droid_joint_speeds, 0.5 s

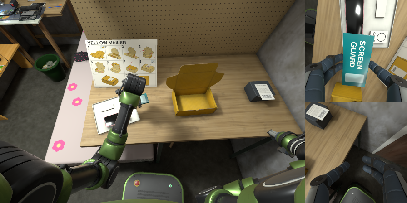R joints 66 -8 136 48 -105 87, 320 -518 192, 30 -39 -87, -78 -63 0, 30, tips 0 -24 145, 12 22 146, -12 23 146. L joints -18 6 116 -24 -89 -149, 516 126 141, 0 1 -100, 94 35 0, 54, tips 0 36 145, 12 -36 146, -12 -36 146. Torso joints 639. Base. Camera 100 4 829, 51 4 -86, 7 -100 0

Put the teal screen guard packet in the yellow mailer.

[0.00, 0.00, 0.00, 0.00, 0.00, 0.00, 0.77, 0.000, 0.000, 0.000, 0.000, 0.000, 0.000, 0.000, 0.000, 0.000, -0.55, 0.33, -0.44, -0.20, -0.07, 0.37, 0.68, 0.000, 0.000, 0.000, 0.000, 0.000, 0.000, 0.000, 0.000, 0.000, 0.000, 0.000, 0.000, 0.000]
